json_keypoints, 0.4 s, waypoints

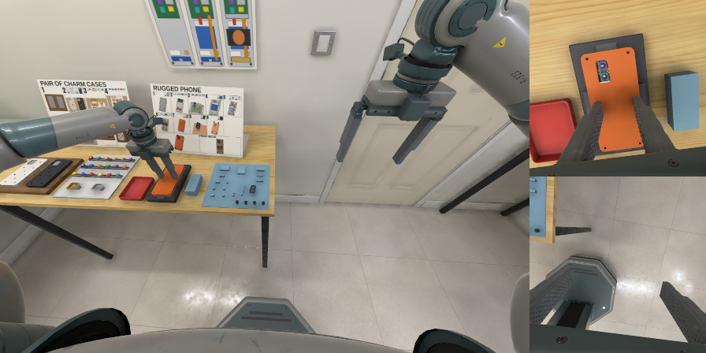R 467 -234 1088, 0 0 -100, 0 -100 0, 128. L 587 417 851, 0 0 -100, 0 -100 0, 44. Base. Camera 134 5 1378, 66 3 -75, 5 -100 0
{"right": {"points": [467.5, -234.0, 1208.3, 467.2, -159.8, 1088.4, 467.3, -307.8, 1088.2]}, "left": {"points": [586.9, 416.8, 971.1, 586.8, 384.7, 851.1, 587.0, 448.8, 851.1]}, "base": [0.0, 0.0, 0.000]}

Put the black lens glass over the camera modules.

{"right": {"points": [467.1, -234.8, 1208.2, 467.0, -160.5, 1088.4, 467.0, -308.5, 1088.0]}, "left": {"points": [574.8, 261.1, 998.9, 573.4, 236.9, 878.9, 576.5, 285.9, 879.0]}}
